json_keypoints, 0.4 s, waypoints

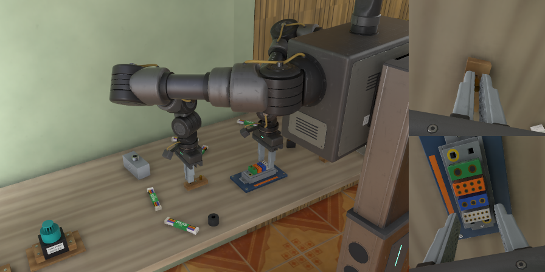R 315 40 61, 0 0 -100, 99 -11 0, 44. L 423 291 42, 0 0 -100, 99 -11 0, 8. Base. Camera -515 884 858, 70 -50 -51, -59 -81 -3
{"right": {"points": [314.7, 39.8, 181.1, 283.1, 43.3, 61.1, 346.5, 36.3, 61.1]}, "left": {"points": [423.1, 290.9, 161.7, 437.2, 289.7, 41.7, 409.6, 292.7, 41.6]}, "base": [0.0, 0.0, 0.000]}

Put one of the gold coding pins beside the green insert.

{"right": {"points": [335.6, 0.1, 201.1, 306.1, 3.5, 81.2, 364.6, -3.4, 81.0]}, "left": {"points": [394.2, 250.3, 201.7, 403.9, 249.6, 81.6, 384.0, 252.0, 81.7]}, "base": [-0.4, 0.0, 0.000]}
